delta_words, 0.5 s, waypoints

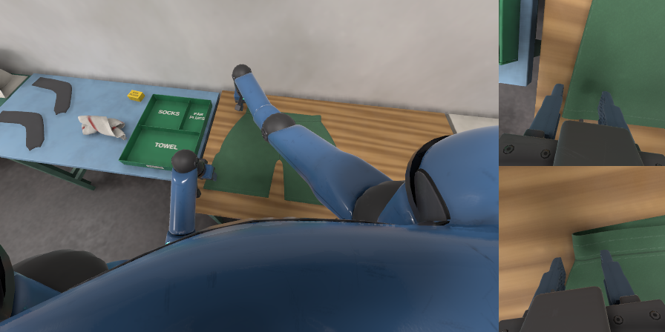R -10 687 659, 9 98 18, 99 -6 -14, 48. L -174 694 281, 8 98 18, 99 -6 -14, 47. Base. Camera 894, 0 90 43, 100 0 0

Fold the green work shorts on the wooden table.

R right 6 down 32 away 1 tipnear 1 L down 25 tipnear 2 B500500500
